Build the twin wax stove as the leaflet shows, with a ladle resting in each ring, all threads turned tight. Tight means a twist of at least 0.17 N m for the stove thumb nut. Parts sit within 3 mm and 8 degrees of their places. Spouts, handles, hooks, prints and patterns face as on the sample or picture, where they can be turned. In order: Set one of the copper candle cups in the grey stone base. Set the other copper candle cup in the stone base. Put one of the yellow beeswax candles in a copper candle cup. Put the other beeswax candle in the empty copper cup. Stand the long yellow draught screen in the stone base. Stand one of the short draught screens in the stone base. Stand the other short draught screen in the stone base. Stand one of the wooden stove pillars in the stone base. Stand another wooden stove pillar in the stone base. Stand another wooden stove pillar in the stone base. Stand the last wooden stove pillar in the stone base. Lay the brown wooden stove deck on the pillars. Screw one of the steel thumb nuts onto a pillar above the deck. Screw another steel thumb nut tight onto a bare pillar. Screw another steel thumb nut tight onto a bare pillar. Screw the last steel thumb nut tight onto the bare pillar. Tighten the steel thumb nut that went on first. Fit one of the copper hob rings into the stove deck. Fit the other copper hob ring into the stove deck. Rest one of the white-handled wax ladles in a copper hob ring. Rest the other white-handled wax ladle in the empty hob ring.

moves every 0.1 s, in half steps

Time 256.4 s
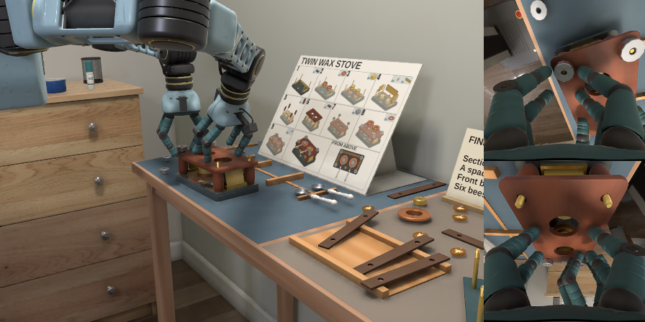C515 R487563515474589539417500443060t519462632i519538631m481537631r481462631e480493424 L466565526500600500593500536031t518524631i519477631m481477631r481523631e416502583

Ri500492501 L521502515500358500500
L515502519500356500500
L514502521500356500500
L508502523500370500500t500495500i500505500m500505500r500495500
L505502519500394500500
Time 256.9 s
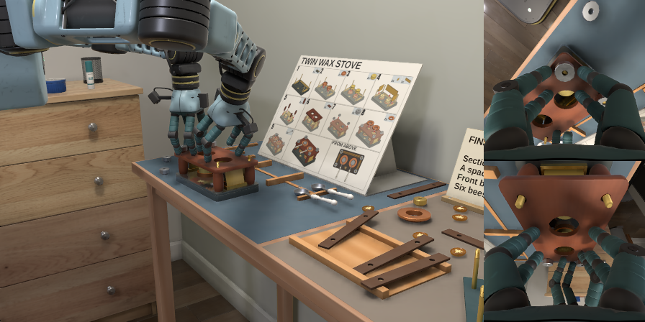C515 R487563515474588538418500443060t519462631i519538631m481537631r481462631e480493424 L469565530500600500519500598030t518523631i519477631m481477631r481523631e416503584

L504502514500426500500t500495500i500505500m500505500
L502504508500460500500t500495500i500505500m500505500r500495500
L502504501500494500500t500497500i500501500m500505500r500496500
L503504495500528500500t500499500m500502500r500498500
L501504489500564500500t500493497i500510496m500508496r500492497
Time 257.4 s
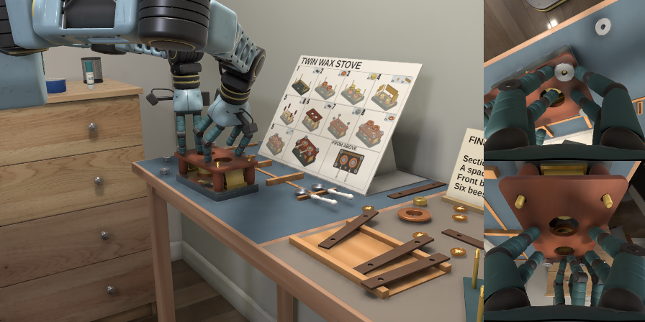C515 R487563515474589538418500443060t519462631i519538631m481537631r481462631e480493424 L469565531500600500491500600022t518519632i519481631m481484631r481516631e415504584

L500504484500602500500t500488495i500519492m500516493r500484493
Rt500505500 L497504480500628500500t500483493i500525489m500522489r500479490
L493504481500640500500m500517492
L487502483500642500500i500525489
L484502488500642500500
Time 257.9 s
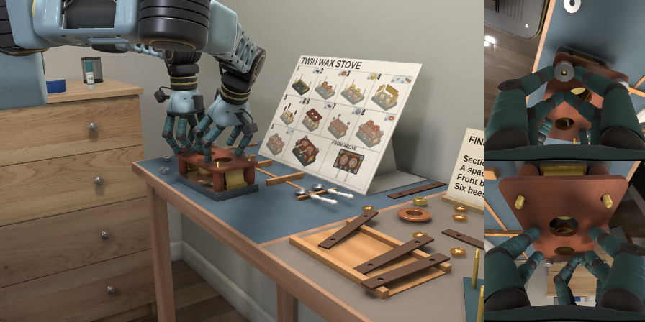C515 R487563515474588538417500444060t518462631i519538631m481537631r481462631e480493424 L468565528501600500561500579018t519517631i519483630m481495627r481506627e416503583

Rt501505500 L483502490501644502500t500484494
L480502495501644502500
L479502499501644502500
Ri500492501 L481502505500644500500
L482504511500644500500
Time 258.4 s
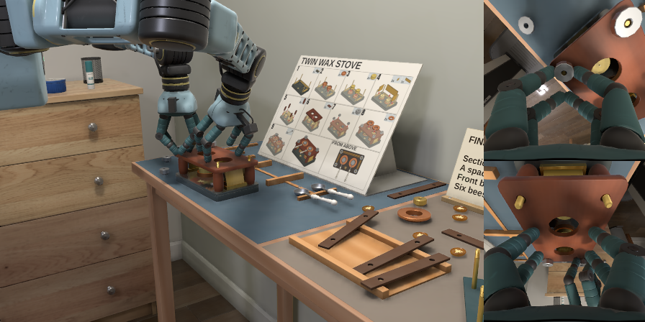C515 R487563515473588538417500444060t518462631i519538631m481537631r481462631e480493424 L463565526500600500598500478018t519517631i519482631m481495627r481506627e416501584

L483504515500644500500
Rt501506501 L486504518500642500500
L491504521500642500500
L496504524501644502500
L500504525501644502500
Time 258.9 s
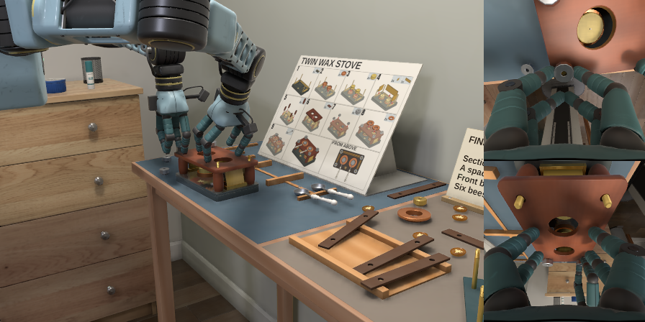C515 R486563515474588539417500444060t519461631i519537631m481537631r481462631e480493424 L460565529501600500532500405018t519516630i519482631m481495627r481506627e413499589

L505504526501644502500
Ri500493501 L510504524501644502500
Rt501507500 L514504523500644500500
L518504520500644500500
L523504517500644500500
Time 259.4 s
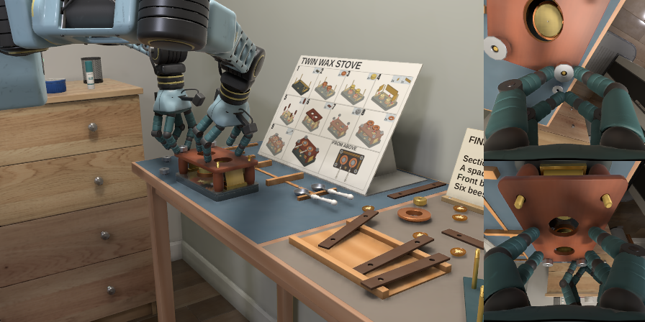C515 R486563515474589539417500444060t519461631i519538631m481537631r481462631e480493424 L460565533501600500443501418018t519516631i519482631m481495627r481506627e412498591

L526504512501644502500
L527504507501644502500
L528504503501644502500
Ri500492502 L527504499500630500500
L522504496500608500500
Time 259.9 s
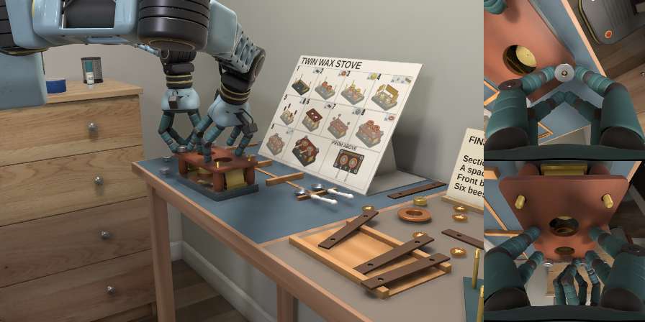C515 R487563515474589538417500444060t519462631i519538631m481537631r481462631e480493424 L465565535500600500401500516019t519518631i519483631m481495627r481506627e413497589

Rt501506501 L515504496500574500500
L510504497500540500500
hold
Li501524489
hold
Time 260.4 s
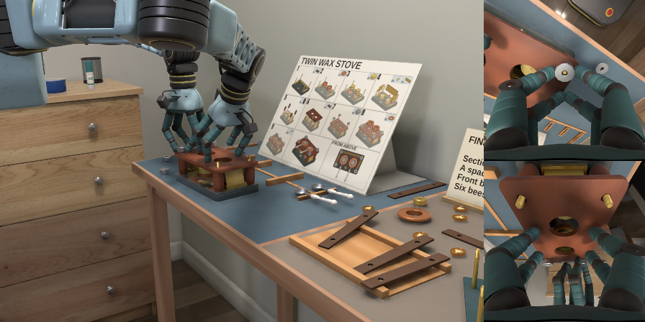C515 R487563515474589539417500444060t519462631i519538631m481537631r481462631e480493424 L466565535500600500412500547019t519518631i519483631m481495627r481506627e414497588

hold
Lt500491497i501512496m500506497r500494497
L504502499t500501500i500499500m500499500r500499500
Lt500502500i500498500m500498500r500502500
L502500499500496500500t500504500i500496500m500496500r500504500
L498500501500480500500t500506499i500493500m500490501r500510501
L495500503500454500500i500492501m500488503r500512503
Ri500491501 L489500505500418500500t499502500i500497500m500488503r500512503
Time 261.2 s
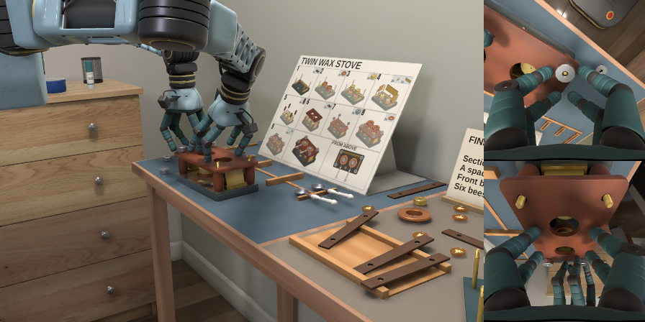C515 R487563515474588539417500444060t519462631i519538631m481537631r481462631e480493424 L466565535500600500408500539031t519524631i519477631m481486628r481514628e413497589

L485502504500388500500m500491503
Rt500505500 L482502501500370500500i500501500r500505502
L481502499500362500500t500499500m500496501r500503501
L481502492498360501500r500502501
L483502490498360501500
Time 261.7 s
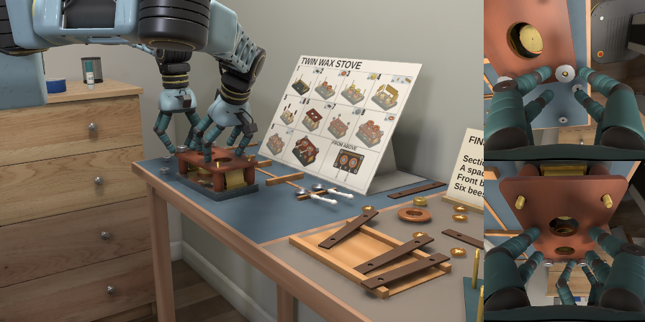C515 R487563515474588538417500444060t518462631i519538631m481537631r481462631e480493424 L462565534501600500412501453032t518524631i519476631m481477631r481522631e412498591

L486502485498360501500r500501500
L490502484501358502500
Rt501506500 L495502481501358502500
L499502480500358500500
L503502479500360500500
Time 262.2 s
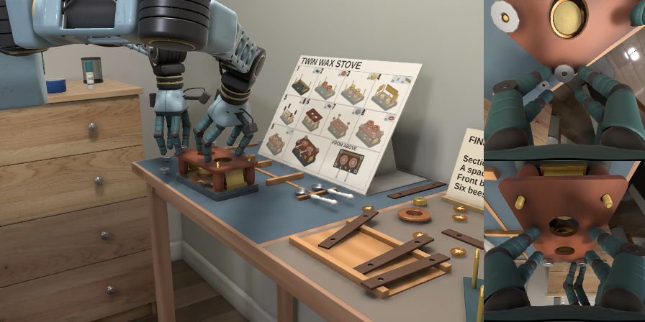C515 R487563515474588538417500444060t518462631i519538631m481537631r481462631e480493424 L460565531500600500493500400032t519524631i519476631m481477631r481523631e413499590

L507502480500360500500
L511502480498360501500
L514502482500360500500
Ri500491501 L519502487500358500500
L520502491500358500500e511500480
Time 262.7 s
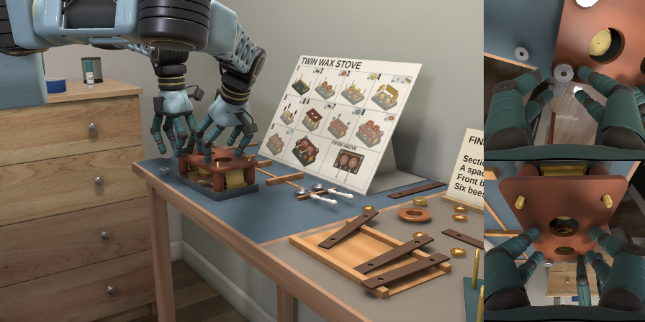C515 R487563515474588538417500444060t518462631i519538631m481537631r481462631e480493424 L461565527500600500575500433031t519524631i519476631m481477631r481523631e415501586

Rt501506500 L523502494499358498500
L524502498499360498500
L523502502500360500500
L522502507498360501500
L522502513498360501500
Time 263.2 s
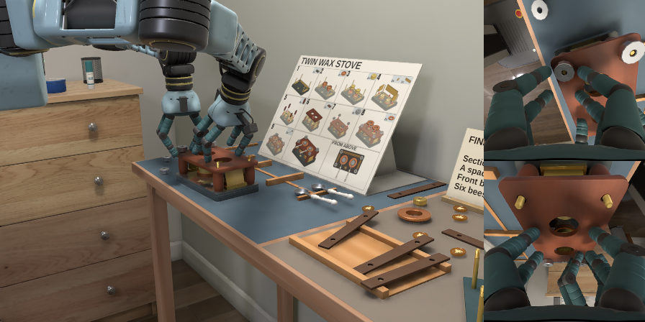C515 R487563515474588538417500444060t518462631i519538631m481537631r481462631e480494424 L466565526500600500593500538031t519524631i519476631m481477631r481523631e416501583

L521502515500364500500
L515504517500382500500
L510504514500408500500t500494500i500505500m500504500r500496500
Rt502506501 L506506509500444500500t500490500m500509500
Lt500495500r500496500
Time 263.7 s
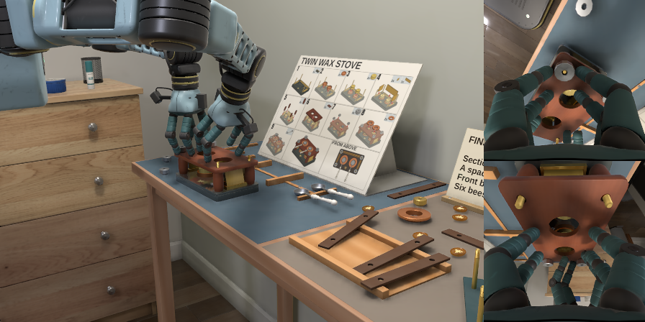C515 R487563515474588538417500444060t519462631i519538631m481537631r481462631e480494424 L469565529500600500539500592025t519520631i519479631m481479631r481521631e416502583

Lt500495500i500501500m500505500r500496500
L502506501t500501500i500501500m500504500r500496500
Lr500496500
Lt500497499i500505499m500503499r500497499
Lt500493498i500510497m500507497r500494498
Rt501506500 L502506501500504500500
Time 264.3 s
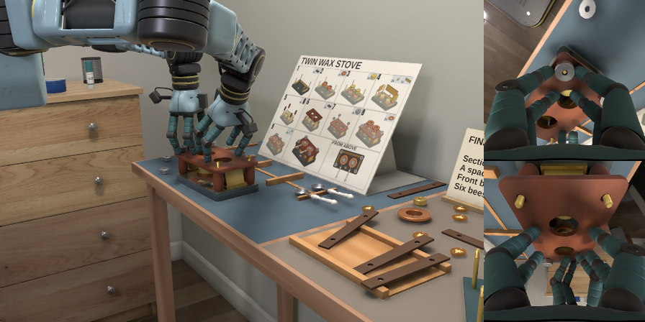C515 R487563515474589539418500443060t519462631i519538631m481537631r481462631e480494424 L469565529500600500535500594024t518519631i519479631m481487630r481515630e416502583

L501506498500524500500
L498506494500548500500
L493506489500586500500
L488504487500618500500t500493498i500509497m500502499r500497499
L484504486500640500500i500510497m500503499r500496499
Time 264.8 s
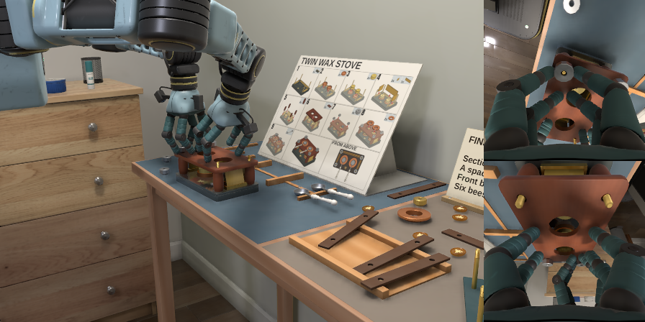C515 R487563515474589538418500443060t519462631i519538631m481537631r481462631e480494424 L468565528500600501561499579020t519517631i519481630m481492628r481511629e416502583

L480504489500648500500t500492497i500511496m500504498r500495498
L478504493498650501500t500491497i500513496m500505498r500495498
Rt500506500 L477504500499650502500t500489497i500515495m500506498r500494498
L478504504501650502500t500489496i500516494m500507497r500494497
L480504509501650502500t500488496i500518493m500508497r500493496
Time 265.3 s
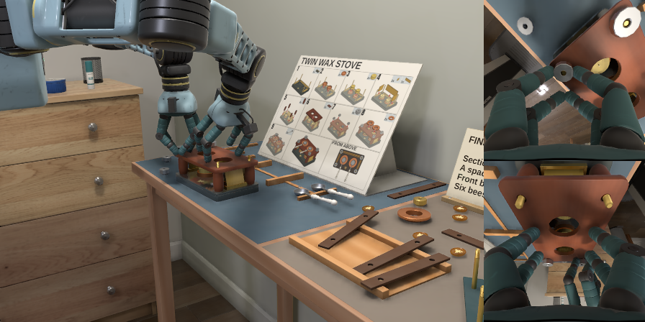C515 R487563515474588539417500444060t519462631i519538631m481537631r481462631e480494424 L464565526501600500599499487020t519516630i519481631m481495627r481507628e416500585

L481504515500650500500i500520492m500508496r500492496
Rt501506501 L485504521500650500500t500487495i500522491m500509495r500491495
L490504523500650500500i500523491m500510495r500489495
L494504524501650502500t500486494i500523490m500511494r500488494
L498504525501650502500t500485494i500524489m500512493r500487493
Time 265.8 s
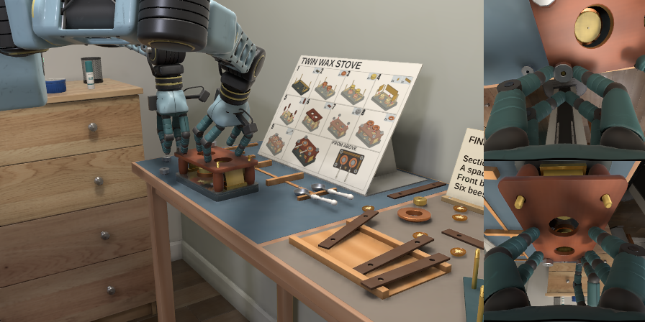C515 R487563515474588539417500444060t518461631i519538631m481537631r481462631e480494424 L459565529501600500527500404019t519516630i519481631m481496627r481507627e413499589

L505504526501644502500
Rt501507500i500492502 L512504522500624500500
L516504514500598500500
Ri500495502 L516504504498562501500m500512494
Rt500506500i500497502 L514504496498534501500
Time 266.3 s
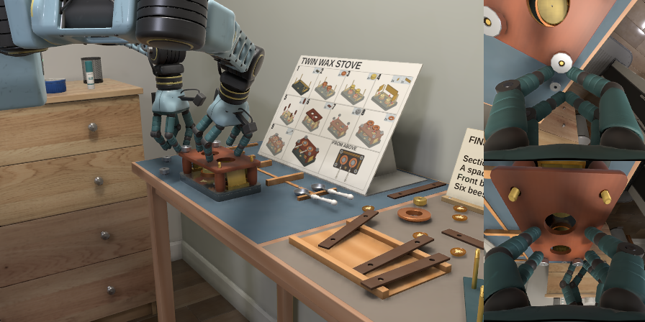C515 R486563515474589538417500444054t519463631i519533631m481537631r481462631e480494424 L459565534500600501453501412014t519509628i519480631m481496627r481507627e412498591

Ri500499502 Lt500491496i500526489m500513493r500486493
Rt500503500i500500502
Ri500501502 Lt500492497
Rt500501501i500503502 Li500525490m500513494
Rt500500501i500504502 Lt500493497i500524490m500512494r500487494
Ri500505502 L510504489t500508504i500505501m500489504r500508504
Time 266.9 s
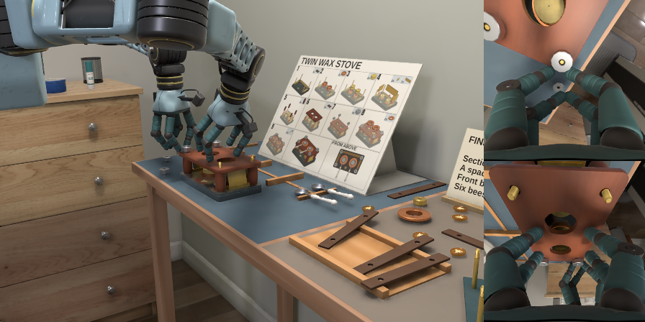C515 R487563515474589538417500444051t519466631i519533631m481537631r481462631e480494424 L459566535500600502446501416010t518507628i519481630m481496627r481507628e412498591

Rt500499501i500506502 L508504492t500509504i500506501
Rt500498501i500507502 L507504496498502501500t501510504i500508501r500508503
Rt500497501i500508502 L506506498t500504502i500509500
Rt500496501i500509502 L504506499500500500500t501500500i500510498r500502500
Ri500510502 Lt500498499i500510497
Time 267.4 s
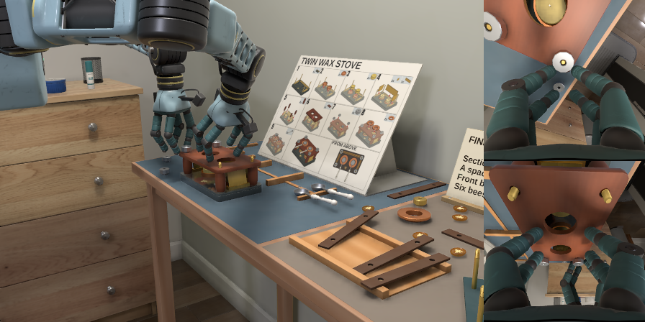C515 R487563515474589538417500444051t518466631i519533631m481537631r481462631e480493424 L459566535500600502447502415017t519516632i519482633m481485631r481515631e411498592

Rt500495501i500511502 L503504497i500511497
Rt500494501i500512502 Li500511497m500501500r500499500
R502502499500500500500t500493501i500513502 L502502499500500500500
Rt500492501i500514502 Li500511496
Rt500492501i500515501 Li500511496
Ri500512500 Lt500498500
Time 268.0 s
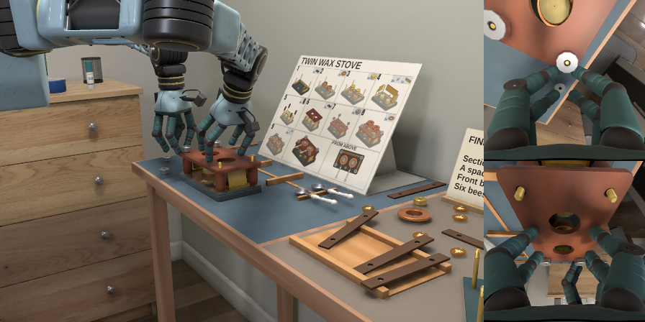C515 R488563515474589537417499444066t518459632i519541632m481537631r481462631e480493424 L460566536500600502447502415014t519516631i519486632m481486631r481514631e411497592

Rt501498500
Rt501500500 L499500496t500505500i500501497m500492500r500508500
Ri500502500 Lt500511499i500495497m500488500r500512500
Rt500502499i500501499 Lt500513499i500493497r500511500
Rt500503499i500499499 Lt500509499i500491498
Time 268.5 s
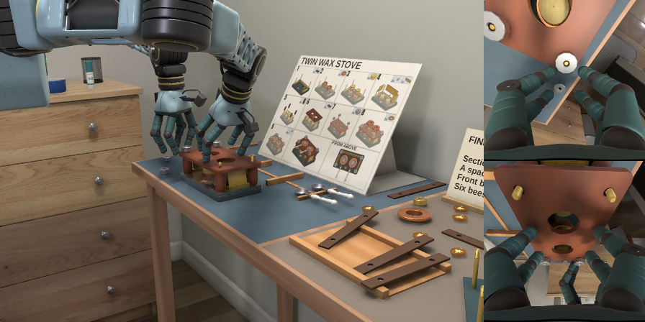C515 R487563515474589538417500444070t519458631i519545632m481537631r481462631e479493424 L460566535500600502447502415028t519526631i519482629m481476631r481524631e411497592

Ri500498499 Lt500502500i500492500
Rt500503500i500496499 Li500494502
R498504499t500503500 L498500499500500500500
R498510501502502501500i500495500 L503500495498498501500t500499500
R496516501502504501500t500503500i500495500 L508500490498494501500
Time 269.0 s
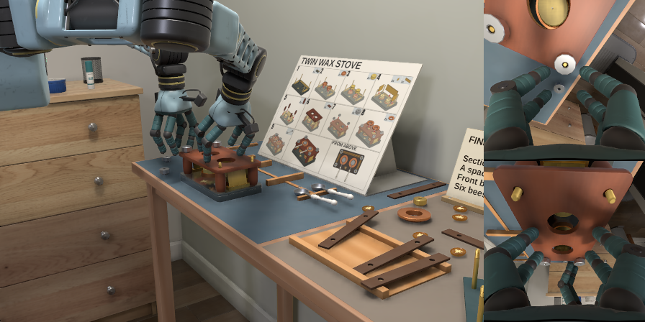C515 R487563515474588539417500444066t518461631i519543631m481537631r481462631e479493423 L460566535500600501447501415036t519526631i519475631m481474631r481526631e412497592

R495524503502506501500t500503500i500494500 L511500487498492501500
R495528503502506501500i500493500 L513498486498492501500
R495530503t500504500i500493501
Rt501503501i500494502
Rt501503501i500494502 Li500504500
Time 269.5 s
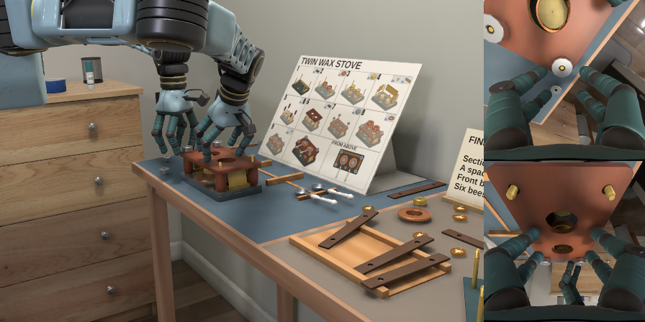C515 R487563515475588540415501447061t518462631i519540630m481537631r481462631e479494423 L461565533499600501452500412039t519526631i519471632m481474631r481526631e413498589

L511500495498502499500i500505499
Ri500494502 Li500506499
Rt501502501i500493502
Ri500493503 L507500494i500507499
L503500495500502500500i500508499
Ri500493503 L501498498
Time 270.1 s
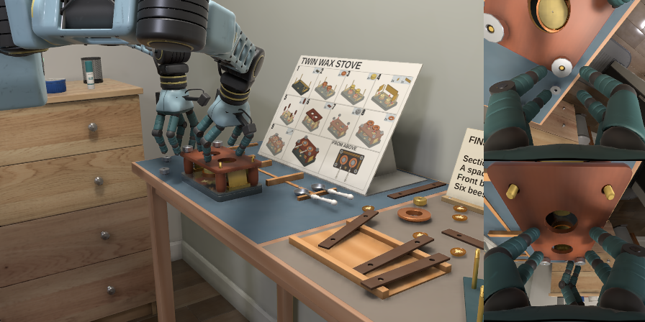C515 R487563515475588540415500447061t518462631i519539631m481537631r481462631e479494423 L461565533499600501453500412039t519526631i519471632m481474631r481526631e413498590

Rt501503501 L501494498i500509498
L505494497500500500500i500510498
Rt502502501i500492502 L513496495498494499500i500510498
Ri500491502 L516502498498492499500i500502499
Li500499500
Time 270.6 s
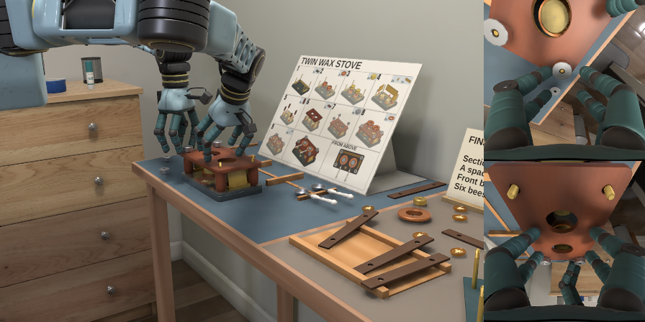C515 R487563515475588540416500446061t518462631i519539631m481537631r481462631e480494424 L463565532500600500455500411033t519526631i519478630m481474631r481526631e413498589

Li500498500
R496532501504502501500i500491502 L504502501
Li500498500
hold
Rt502502500
Ri500491501
hold
L503500505500504500500
Ri500491501 L504500507500508500500t500496500i500504500m500504500r500495500
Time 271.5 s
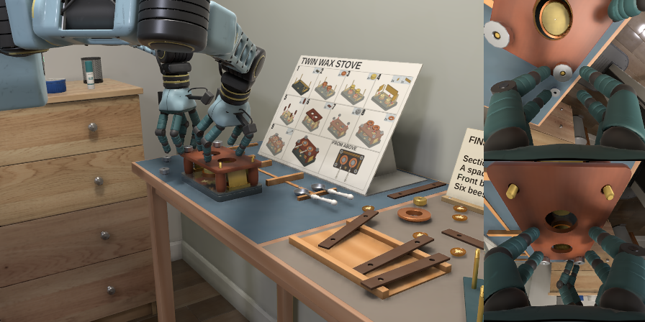C515 R487563515475588540416500446061t518461631i519538631m481537631r481462631e479494424 L463565532500600500455500411035t519526631i519475630m481474631r481526631e413498589

Rt502503500 L504500507500508500500
Ri500491501 Lt500496500m500504500r500495500
Lt500496500i500504500m500504500r500495500
L502502501t500496500m500504500r500495500
Lt500496500i500504500m500504500r500495500
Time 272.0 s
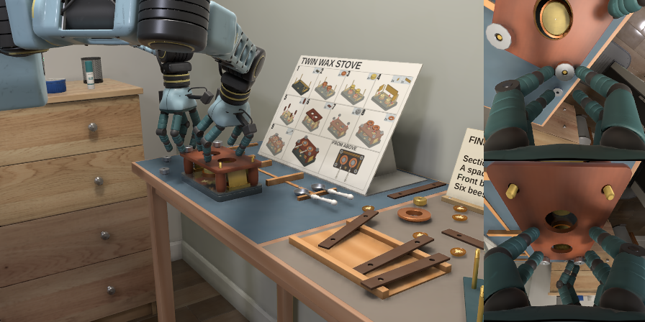C515 R487563515475588540416500446061t519461631i519539631m481537631r481462631e479494424 L463565533500600500452500412025t519521631i519480630m481479631r481520631e413498589

Ri500490501 Lt500496500m500504500r500495500
Lt500501500i500501500m500504500r500495500
Rt502504500 Li500499500m500504500r500495500
Lm500504500r500495500
Lm500504500r500495500
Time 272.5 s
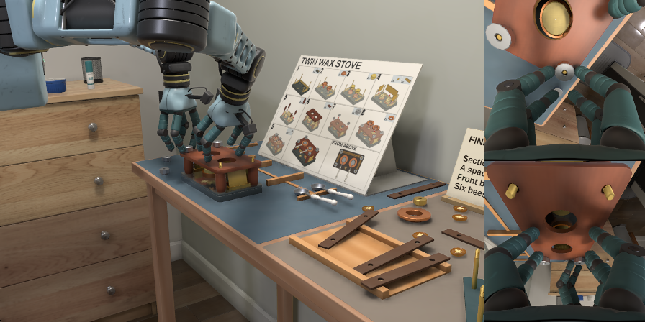C515 R487563515475588540416500446061t519461631i519538631m481537631r481462631e479494424 L463565533500600500452500412024t519520631i519480631m481485631r481512631e413498589

Lm500504500r500495500
Lm500504500r500495500
Lm500498500r500495500
Lt500494498i500510497m500509496r500491495
Lt500481493i500528488m500525486r500475485
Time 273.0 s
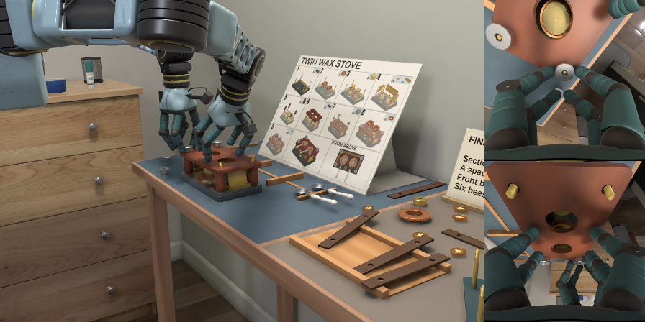C515 R487563515475588540416500446061t519462631i519539631m481537631r481462631e479494424 L463565533500600500452500412023t519520631i519481631m481488630r481505631e413498589

Lt500499501i500499501m500503501r500499501
Ri500489502 Lt500502501i500497501m500501502r500501502
Rt501504501
Lm500504500
Lt500494498i500508497m500508496r500492496
Rt501505500i500489501 Lt500482492i500526488m500525485r500475484
Lt500472485i500540475m500537471r500462469
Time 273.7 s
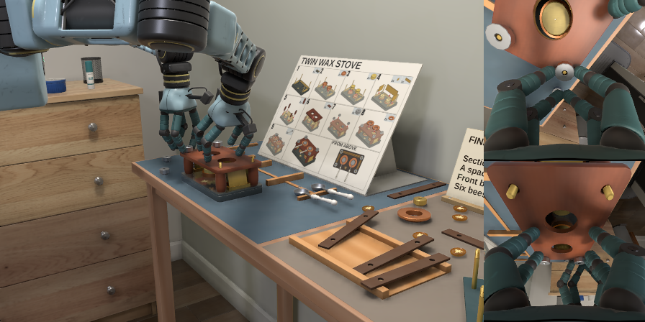C515 R487563515475588540416500446060t518462631i519539631m481537631r481462631e479494424 L463565533500600500452500412019t519518630i519482630m481493631r481504631e413498589

Lt500470484i500543471m500540466r500460464
L502500501500502500500i500542471
Ri500488501 L503500503500510500500t500472485
Rt502505500 L503500505500520500500
L506500507500532500500
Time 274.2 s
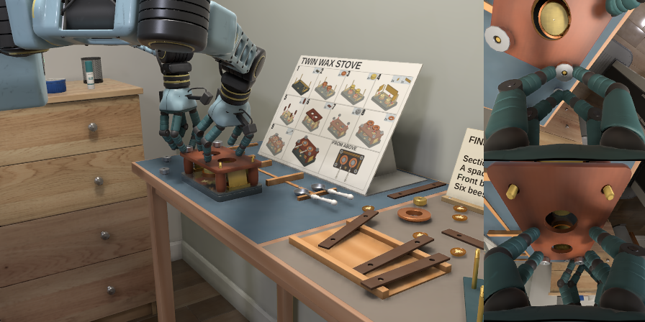C515 R487563515474588540416500446060t518462631i519539631m481537631r481462631e479494424 L463565533500600500448500415017t519517629i519483630m481494630r481503630e413498589

L506500507500540500500
L506500509500544500500
L508500508500546500500
L508500506500546500500
L508500506500546500500
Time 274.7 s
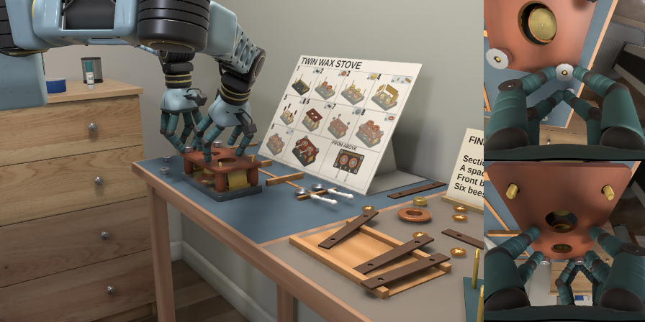C515 R487563515474588540416500446060t519462631i519539631m481537631r481462631e479494424 L464565534500600501425500434017t519517630i519483630m481494630r481503630e413498589

Ri500488500 L508500506500546500500
L510500506498546501500
Ri500487500 L510500506498546501500
L509500504500544500500
L509500504500540500500
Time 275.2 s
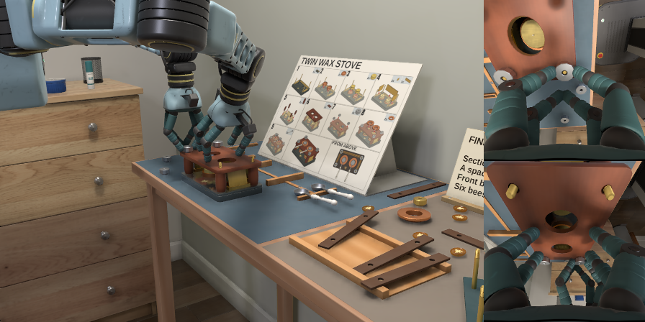C515 R487563515475588540416500446061t519462631i519539631m481537631r481462631e479494423 L465565535500600500408500462017t520517630i519483630m481494630r481503630e413498589

Ri500487501 L507500502500534500500
L507500502
L504500501500512500500
hold
hold
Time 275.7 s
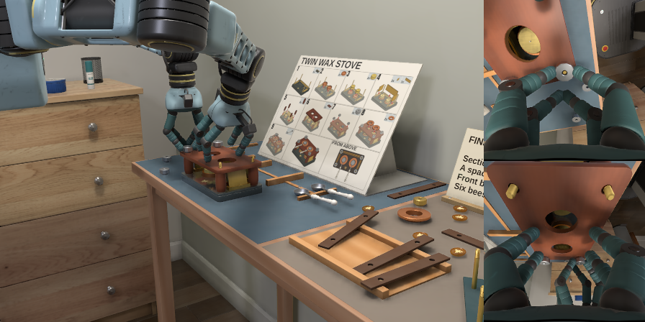C515 R487563515475588540416500446061t519462631i519539631m481537631r481462631e479494423 L466565535500600500403501476017t520517629i519483630m481494630r481503630e413497589

hold
Rt501506500i500486501
hold
L504498501
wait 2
Rt501506501 L504498501498506501500
Ri500485501 L504498501498512501500
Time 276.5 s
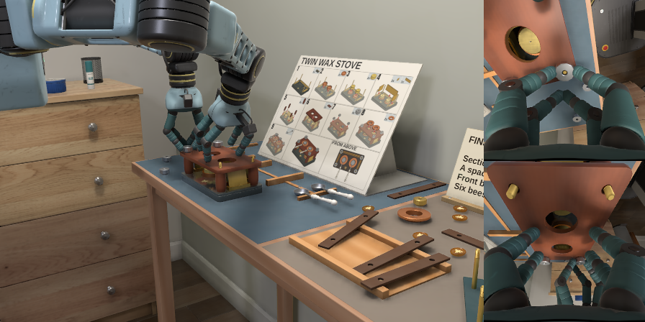C515 R487563515475588540416500447061t519462631i519539631m481537631r481462631e479494424 L466565535500600501403500477017t520517630i519484630m481494630r481503630e413497589

L506498500498518501500i501541471
L506498500500518500500i501541471
L506498500500514500500i501541471
Li501541471
Rt501506500 Li502541471
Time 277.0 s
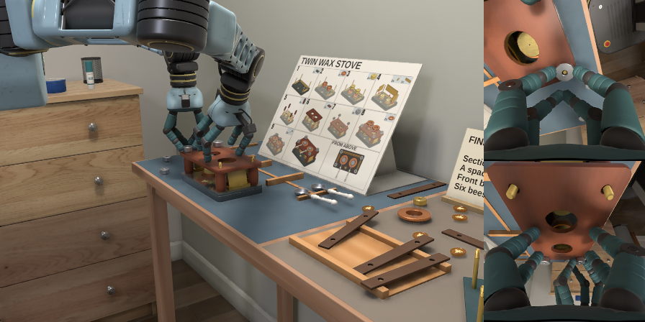C515 R487563515475588540415500447060t518462632i519539631m481537631r481462631e479494423 L467565536500600501401500486017t520517630i519483630m481494630r481503630e414497588

Lt498472485i502541471
Li502541470
Ri500485500 Li502541470
R496528501 Lt500485494i501524488m500523486r500477485
R496522499t501506499 Lt501500500i500500501m500501500r500501500
